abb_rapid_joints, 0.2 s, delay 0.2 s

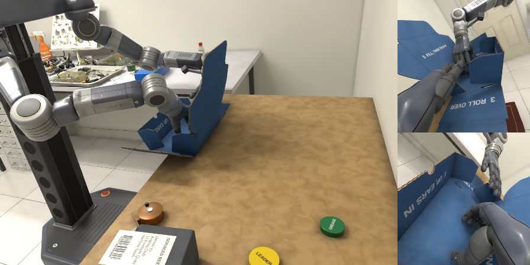R joints 20 65 -72 57 89 -64 -64, 581 -23 777, 12 1 -99, 3 100 2, 64, tips 14 6 123, 21 86 125, 4 85 125, -13 86 122, -27 88 109. L joints 46 53 -65 54 113 -73 -79, 560 171 782, 3 -49 -87, -34 82 -47, 30, tips 57 -103 75, 27 -143 97, 4 -154 102, -17 -145 97, -40 -123 85. Torso joints 485. Base. Camera 990 -797 1246, -38 80 -46, 92 37 -12
T_ROB_R: MoveAbsJ [19.9,64.6,-72.2,57.1,89.3,-64.3,-64.3], vmax, fine, tool0;
T_ROB_R: g_MoveTo 64.1;
T_ROB_R: Set_thumb [13.7,6.4,123.5];
T_ROB_R: Set_index [21.0,85.9,124.9];
T_ROB_R: Set_middle [4.1,85.1,125.4];
T_ROB_R: Set_ring [-12.7,86.1,121.7];
T_ROB_R: Set_little [-27.4,87.8,109.2];
T_ROB_L: MoveAbsJ [45.9,53.1,-65.4,54.1,112.5,-73.3,-78.9], vmax, fine, tool0;
T_ROB_L: g_MoveTo 30.2;
T_ROB_L: Set_thumb [57.0,-103.3,74.6];
T_ROB_L: Set_index [26.7,-143.2,96.6];
T_ROB_L: Set_middle [4.2,-153.7,101.7];
T_ROB_L: Set_ring [-17.2,-144.9,97.2];
T_ROB_L: Set_little [-39.9,-123.2,85.2];
Set_torso [485.5];
Set_base [0.0,0.0,0.0];

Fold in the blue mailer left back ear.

T_ROB_R: MoveAbsJ [19.8,63.5,-72.1,55.8,89.6,-63.9,-66.2], vmax, fine, tool0;
T_ROB_R: g_MoveTo 61.0;
T_ROB_R: Set_thumb [14.7,9.7,124.7];
T_ROB_R: Set_index [21.0,84.4,125.6];
T_ROB_R: Set_middle [4.1,85.3,125.5];
T_ROB_R: Set_ring [-12.7,86.5,121.7];
T_ROB_L: MoveAbsJ [53.7,50.0,-68.6,64.4,110.7,-73.1,-78.5], vmax, fine, tool0;
T_ROB_L: Set_thumb [56.7,-103.7,74.8];
T_ROB_L: Set_index [26.7,-143.3,96.6];
T_ROB_L: Set_middle [4.2,-154.1,101.6];
T_ROB_L: Set_ring [-18.5,-143.9,98.4];
T_ROB_L: Set_little [-39.3,-122.6,85.3];
Set_torso [483.7];
Set_base [0.0,-0.1,0.0];
